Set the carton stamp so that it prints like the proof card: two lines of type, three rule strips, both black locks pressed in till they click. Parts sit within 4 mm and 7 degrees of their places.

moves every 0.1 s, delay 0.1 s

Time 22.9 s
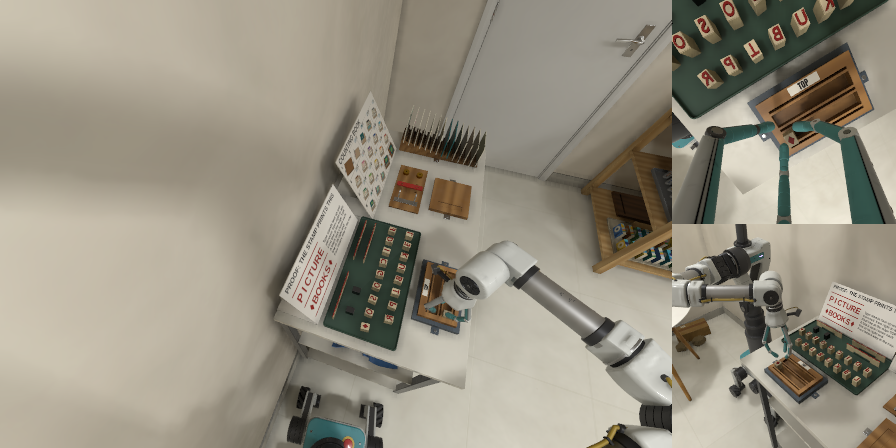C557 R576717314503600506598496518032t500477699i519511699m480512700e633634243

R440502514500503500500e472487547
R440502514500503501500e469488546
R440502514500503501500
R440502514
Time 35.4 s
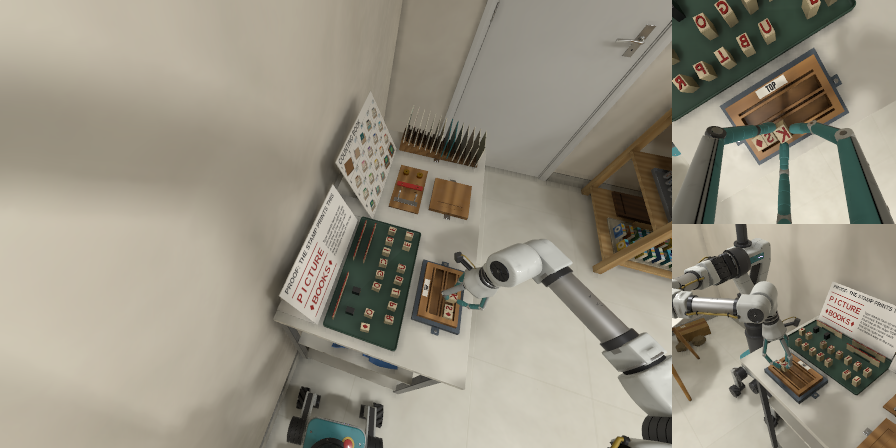C557 R589717323493599510598505518025t500479699i514508698m483510699e636640237

hold
hold
R498500497499501500500
R498501495499502501500
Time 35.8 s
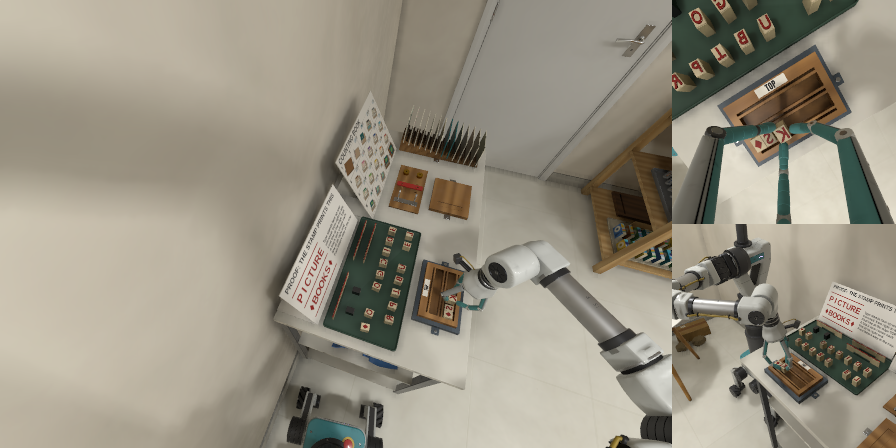C557 R589718323493599510598505518025t500479699i514508698m482510699e636640237

R498503495
R499503497
R499503499500500499500
R499502499499500498500
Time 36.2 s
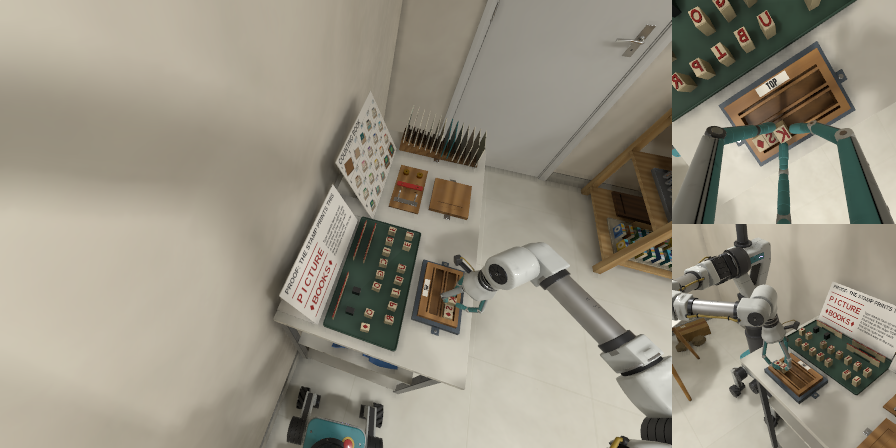C557 R589720322492599509599506516025t500479699i514508698m482510699e636641237

R497502499499500495500
R496503499498500493500
R494504498498500493500
R495505498498500494500
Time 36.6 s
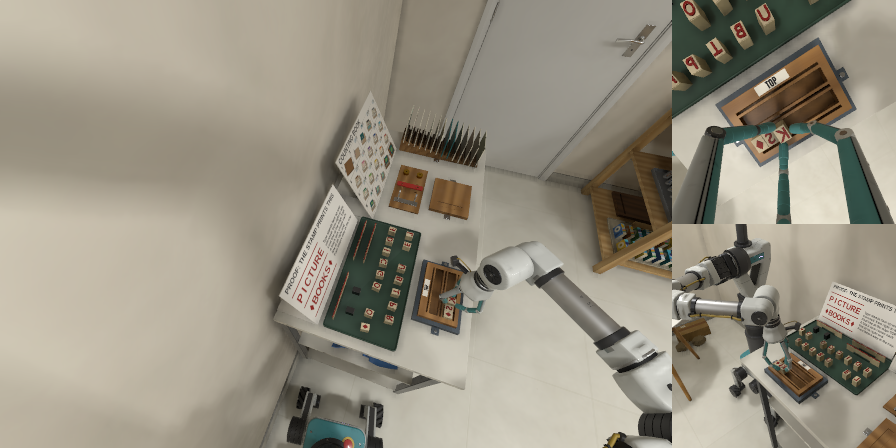C557 R589721322497600508599502516025t500479699i514508698m482510699e636640239

R496504498
hold
hold
hold
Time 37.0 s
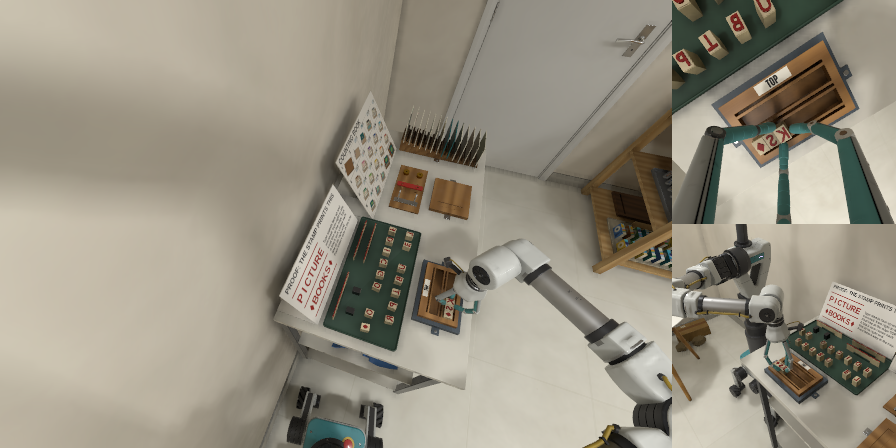C557 R589723321502600506599497516025t500479699i514508698m483510699e634639242

Rt500502500m502497499
R498500499t500501500m501499500
Rt500499500m499500500
Rt500498500i501501500m498500500
R499498499i502501500
R499495499
